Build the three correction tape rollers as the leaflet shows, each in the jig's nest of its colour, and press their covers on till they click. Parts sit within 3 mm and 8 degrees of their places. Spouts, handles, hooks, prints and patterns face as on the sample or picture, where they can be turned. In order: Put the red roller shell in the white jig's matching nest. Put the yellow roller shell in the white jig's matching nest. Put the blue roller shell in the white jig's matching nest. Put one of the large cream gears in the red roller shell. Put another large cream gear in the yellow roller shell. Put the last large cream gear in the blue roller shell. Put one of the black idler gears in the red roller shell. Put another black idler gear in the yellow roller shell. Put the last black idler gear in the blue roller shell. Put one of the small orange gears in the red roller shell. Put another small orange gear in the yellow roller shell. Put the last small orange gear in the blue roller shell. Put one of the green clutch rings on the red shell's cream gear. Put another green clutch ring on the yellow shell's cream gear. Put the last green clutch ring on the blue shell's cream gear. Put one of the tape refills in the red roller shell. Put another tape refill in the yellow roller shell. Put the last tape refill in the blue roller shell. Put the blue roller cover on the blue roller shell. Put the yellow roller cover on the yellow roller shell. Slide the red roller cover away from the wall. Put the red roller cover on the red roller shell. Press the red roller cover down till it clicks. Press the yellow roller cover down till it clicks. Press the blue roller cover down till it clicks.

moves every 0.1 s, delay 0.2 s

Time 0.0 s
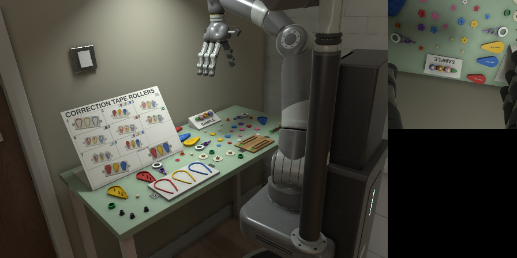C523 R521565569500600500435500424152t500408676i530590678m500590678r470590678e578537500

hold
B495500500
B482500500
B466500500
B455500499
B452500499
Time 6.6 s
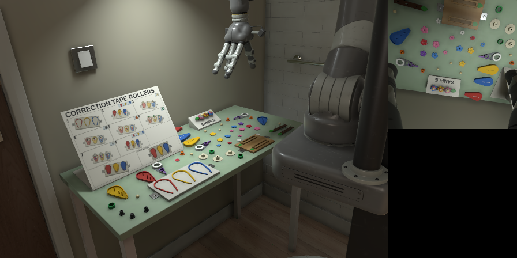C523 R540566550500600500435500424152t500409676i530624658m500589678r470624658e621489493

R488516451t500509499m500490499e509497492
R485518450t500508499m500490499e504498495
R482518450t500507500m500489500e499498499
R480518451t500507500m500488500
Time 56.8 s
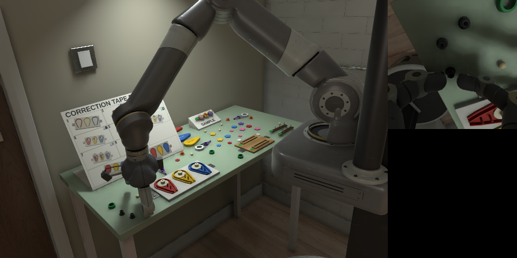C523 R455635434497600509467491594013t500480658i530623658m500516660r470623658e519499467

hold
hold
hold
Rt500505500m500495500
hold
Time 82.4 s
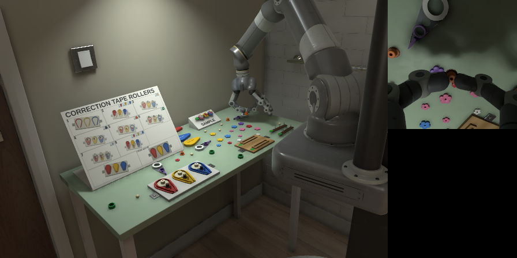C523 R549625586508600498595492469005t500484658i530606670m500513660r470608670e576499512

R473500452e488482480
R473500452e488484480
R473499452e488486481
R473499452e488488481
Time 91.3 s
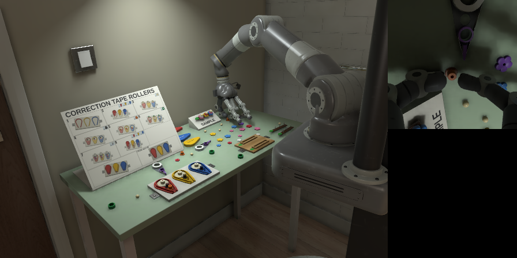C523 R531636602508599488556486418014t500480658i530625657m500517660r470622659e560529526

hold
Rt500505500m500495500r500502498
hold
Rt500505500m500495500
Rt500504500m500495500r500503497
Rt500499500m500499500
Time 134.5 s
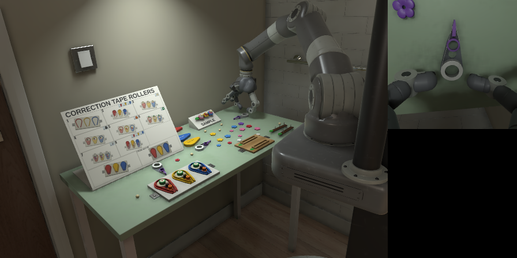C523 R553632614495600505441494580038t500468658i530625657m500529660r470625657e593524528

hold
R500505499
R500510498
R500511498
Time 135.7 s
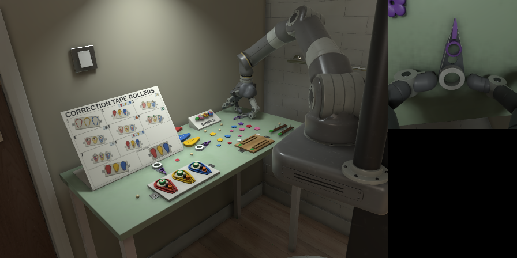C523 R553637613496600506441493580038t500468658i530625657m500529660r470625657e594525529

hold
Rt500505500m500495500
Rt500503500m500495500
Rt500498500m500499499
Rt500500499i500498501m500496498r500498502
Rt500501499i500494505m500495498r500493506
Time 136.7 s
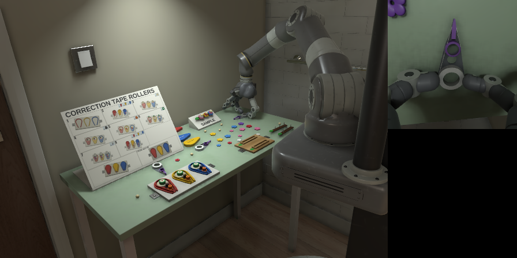C523 R553637614496600506441493580029t500471657i530619662m500523660r470618663e593525529

R500491500i500492505r500493505
R500480497500498500500t500503499i500492505m500495499r500494504
R500469492500493500500i500494504m500496499
R500465481500489500500t500502499m500497499r500499500
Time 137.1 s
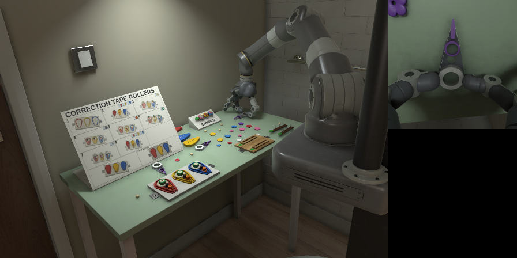C523 R553635613496600506441493580028t500472658i530609669m500523659r470610669e594523528

R500470465500488500500i500500499r500501499e516464479
R496481454500487500500i500501499r500501499e517464477
R490492449499486500500t500503499i500501499m500495498r500499500e511469478
R483499447499486500500t500504499i500499501r500497502e505475480
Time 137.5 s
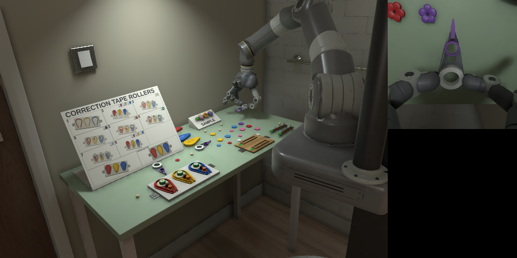C523 R552621602495600506429492569028t500472658i530605671m500523660r470608670e600507519

R480501448499486500500i500497502r500495503e501479482
R478500448499486500500i500496502r500495503e498481484
R476499450499486500500i500496502e496483485
R475500450499486500500e494485486
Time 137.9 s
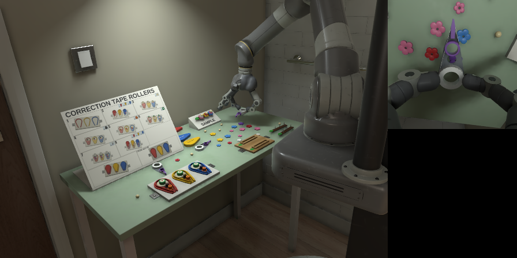C523 R545620579494600505415492552028t500472658i530604672m500523660r470604672e600497510

R474500450499486500500i500499500e492486487
R474500450499486500500e491488488
R474500451499487500500t500503499i500503499r500502499e490489489
R473500451499487500500t500502499i500504498m500496499r500503498e489490491
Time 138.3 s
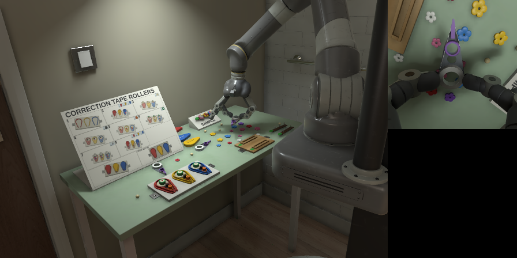C523 R533620557493600503406493533028t500472658i530601673m500523660r470602673e597490504

R473499452499486500500i500505497r500505497e488491492
R474500452499486500500i500505497r500505497e487493492
R473500452500486500500i500505497r500505497e485494492
R472500451500486500500
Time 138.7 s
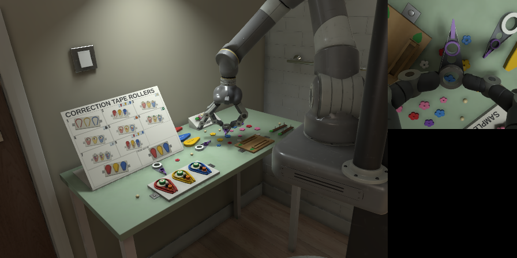C523 R521620536493600501401493513028t500472658i530605671m500523660r470605671e591486500

R472500452499486500500
R472500452499486501500
R472500452499486501500
R471499452499486500500e478501499
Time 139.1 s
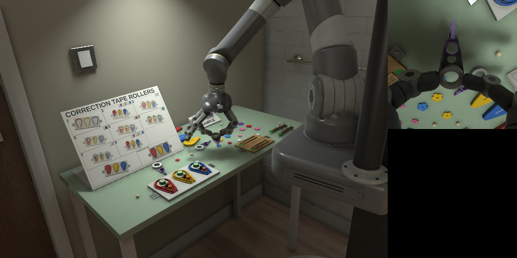C523 R509620515493600500401493491028t500472658i530609669m500523660r470609669e582484496

R471500453500486500500e476503500
R471500454500487500500
R470500453499487500500
R468500454499486500500
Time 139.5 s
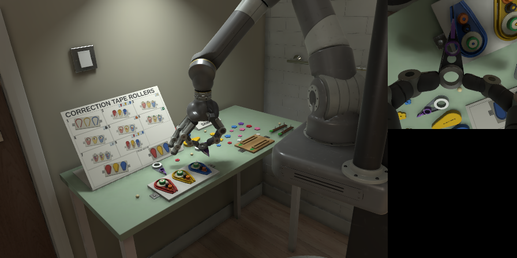C523 R496620494494600498405493470028t500472658i530609669m500523660r470609669e571484495

R468500455500486500500
R465500458500486501500e468513499
R461500463499486501500
R462505473499487500500
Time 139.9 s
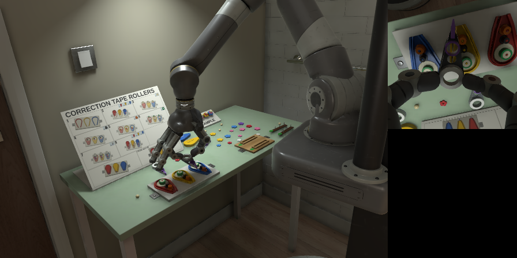C523 R481620474495600497413494451028t500472658i530609669m500523660r470609669e556488494

R469513483500490500500
R479517491500493501500
R490516497499496501500
R497512500t500503499m500496498
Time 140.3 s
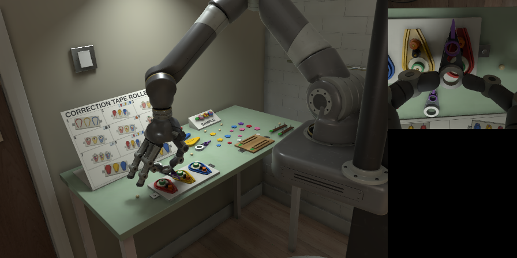C523 R467623464496600496422494437028t500472658i530609669m500523660r470609669e544495495

Ri500499501r500499501
R501501500500500501500t500502499i500500501r500499500
Ri500501500r500501500
Rr500501499
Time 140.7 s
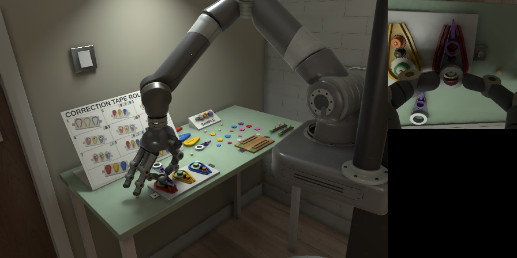C523 R464628463495600495425493435028t500472658i530609669m500523660r470609669e540499496

R500501500501500500500i500503498
R500504499502500499500
R500505499
R500505499i500502498r500501499
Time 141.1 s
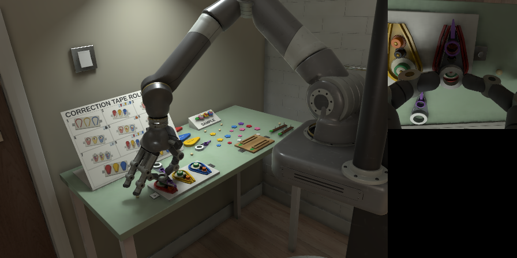C523 R464629463495600496425493434028t500472658i530611668m500523660r470609669e539499495

R501505500
R501506500
R500506500i500498501
R500505500
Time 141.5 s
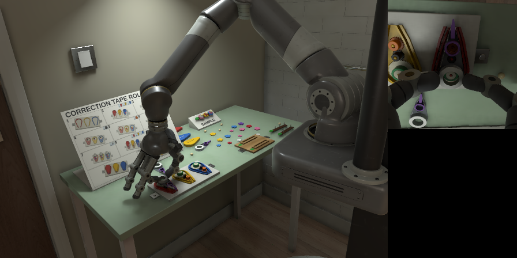C523 R465631463496600497425495434028t500472658i530613666m500523660r470610668e538500495

R500504500
hold
hold
hold
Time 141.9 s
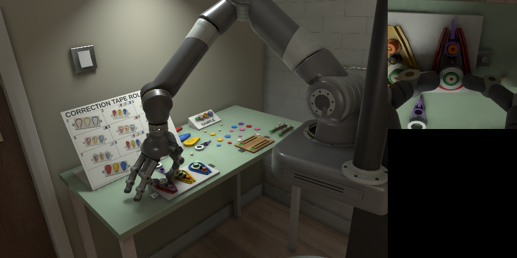C523 R464633463496600497425495434028t500472658i530611667m500523660r470610668e537501495

hold
Rt500503499i500498501r500499501
Ri500497502m500495498r500498502
Ri500495503r500496503
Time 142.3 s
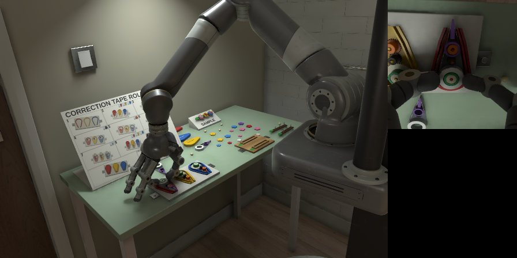C523 R464633463496600497425495434028t500472658i530611667m500523660r470610668e537501495

Ri500495503r500495503
Ri500494503m500494498r500494503
Ri500495503r500495503
R500500500500500499500t500502500i500499501m500497499r500499500
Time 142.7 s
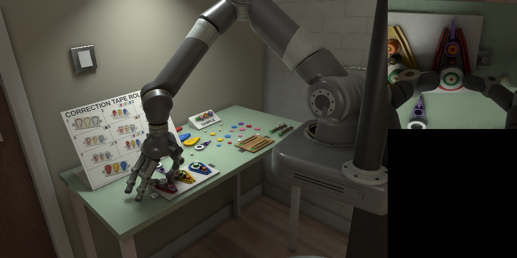C523 R464633463496600497425495434028t500472658i530606670m500523660r470606671e537501495

Rt500499500i500503498m500501500r500503498
R500499500t500498500m500502500r500504498
Rt500497500m500503500
R500496501t500496500i500507496m500506500r500506496
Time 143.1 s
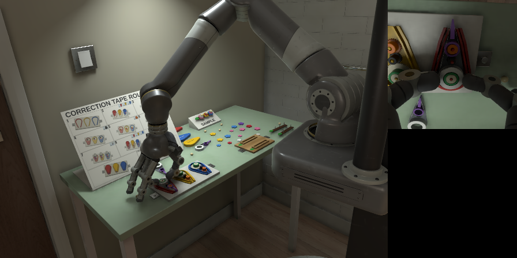C523 R464633463497600497425495434028t500472658i530605671m500523660r470605671e537501495

R499491502t500498500i500512492r500511492
R495487510i500514491r500514490
R489486520i500511492
R483489531i500507494r500508494e505507513
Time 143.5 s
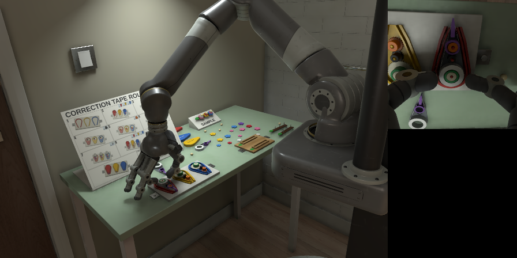C523 R464631463496600497425495434036t500469658i530611667m500528660r470611667e538500495

R480495539499500501500i500503497
R479499544498499502500i500505496
R479500544498498503500i500505496r500501499
R488502541497498504500i500505496
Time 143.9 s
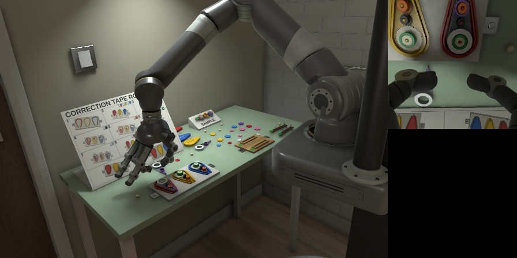C523 R457626478496600496425494434038t500468658i530620661m500529660r470624658e541504502

R503504537497499504500
R510509527498499503500
R507515513
R502514503
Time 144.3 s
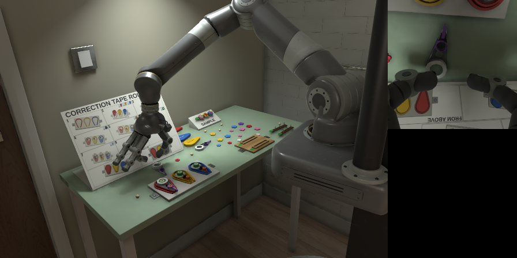C523 R454628496491599491427487433038t500468658i530624657m500530660r470624657e546509509

R500506501
R501500500500500501500
R500500500
hold
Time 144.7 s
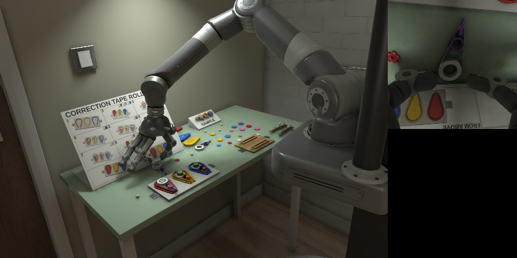C523 R455632498490599491428486432038t500468658i530625657m500530660r470624657e546511511

R500503499e500504503
R501508499500499500500
R501511499
R500509500
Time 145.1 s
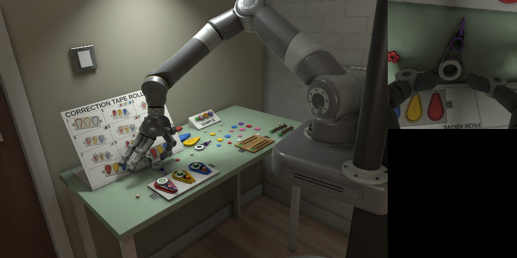C523 R455633497490599490428486432038t500468658i530625657m500530660r470625657e546512512

R500506500
R500504500
R500503500
R500501500
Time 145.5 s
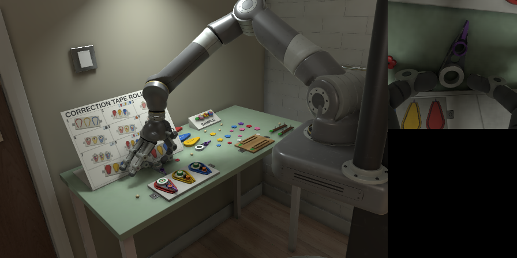C523 R456637497490599490428486432038t500468658i530625657m500530660r470624657e545514512

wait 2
Rt500501500m500499500
Rt500505500m500495500
hold
Rt500505500m500495500
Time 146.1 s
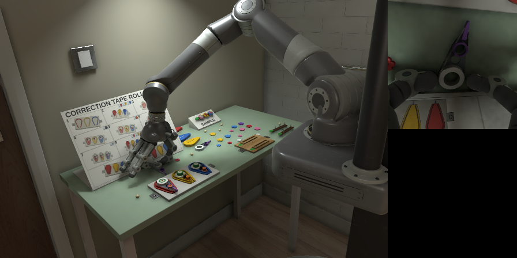C523 R456637497490599490428486432037t500469658i530625657m500529660r470625657e545514512

Rm500495500
Rt500503500m500495500
Rt500499499i500499501m500498499
Rt500500498i500495505m500495497r500495504
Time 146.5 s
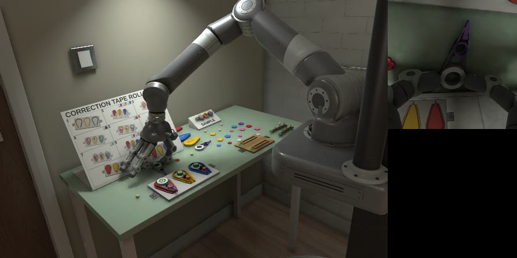C523 R456637497490599490428486432028t500473658i530625657m500524661r470625657e545514512

Ri500493506r500493506
Rt500503499i500492506m500494498r500493506
Ri500492506r500492506
R500496500i500496503r500492506
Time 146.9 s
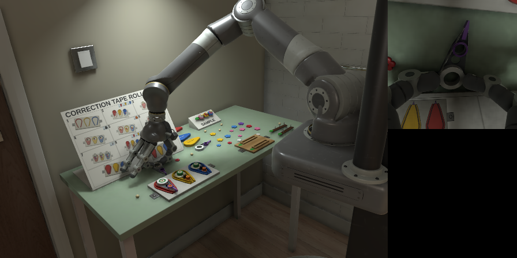C523 R456637497490599490428486432028t500472657i530619662m500523660r470620661e545514512

R500491500i500499501r500492506
R501481500500498500500r500492505
R502470499500495500500
R511472491500492500500
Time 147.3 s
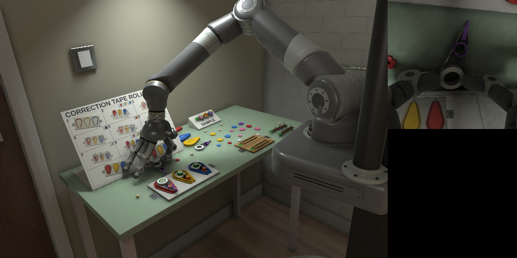C523 R456635497490599490429486431027t500472658i530610669m500523661r470611668e546512511

R525485479500490500500r500495503
R535495470500491500500r500494503e520483497
R537499465500493500500
R533501468
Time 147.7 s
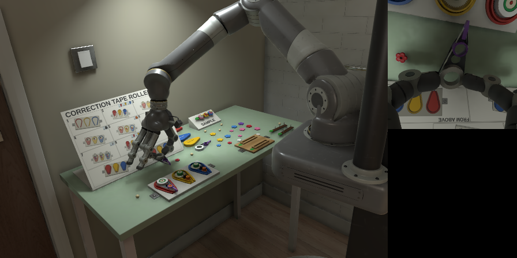C523 R463625491490599489438486423027t500472658i530611668m500523661r470604672e554503509

R527503473
R519505481
R512508489
R506507495
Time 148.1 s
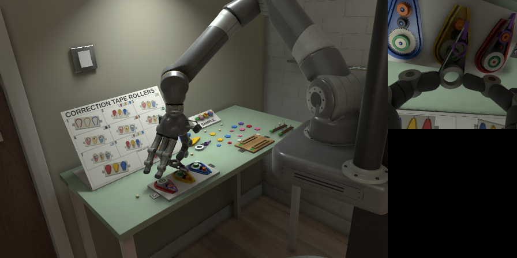C523 R476626478491599489441486420027t500472658i530611668m500523661r470600674e558497505

hold
R500500499
hold
hold
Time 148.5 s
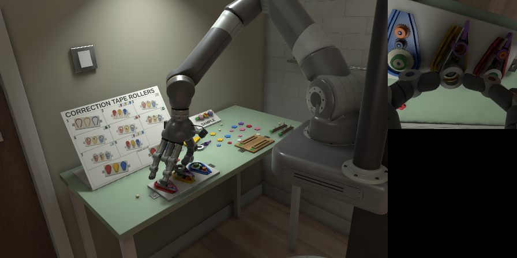C523 R478628476491599489441486420027t500472658i530611668m500523661r470600674e558497505

R500501501
R500504501
R499506500501500499500
R500506500
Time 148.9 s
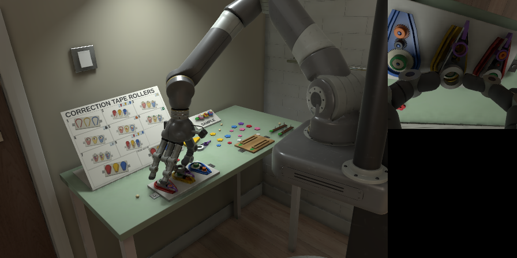C523 R478629476491599489441486420027t500472658i530611668m500523661r470600674e557497505

R500506499
R500506500
R500506500
R500505500
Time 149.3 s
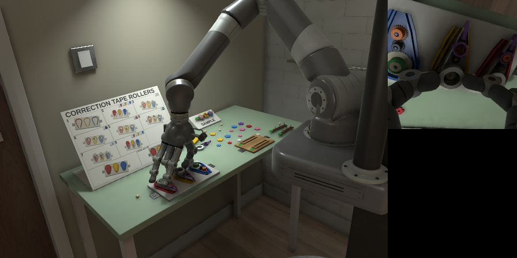C523 R478632475492599490441487420027t500472658i530611668m500523661r470600674e555499505

R500503500
R500501500
hold
hold
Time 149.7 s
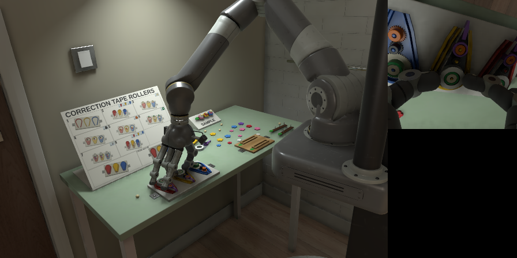C523 R478633476492599490441487420027t500472658i530611668m500523661r470600674e554499506

R500500500t500502500m500496498
Rt500501500m500499499
R500499500t500499500m500501500
R500497500t500497500m500503500
R500492500500501500500t500496500m500504500
R501487500500503500500t500496500i500505496m500506500r500509495
R503481500500509500500i500507495r500515491e513488494
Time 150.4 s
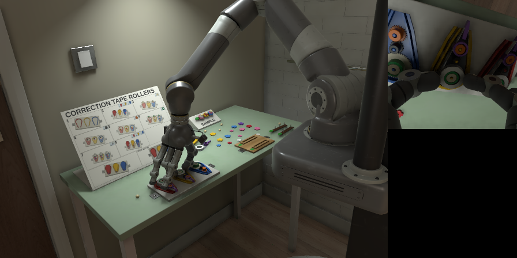C523 R478632475492599490441487420030t500471658i530611668m500525661r470600674e555498505

R505475499500516500500t500499500r500519488
R514471497500524500500i500505496m500501499r500514490
R524470496500530500500i500507494m500500499r500510492
R535479496500533500500i500507494r500505496
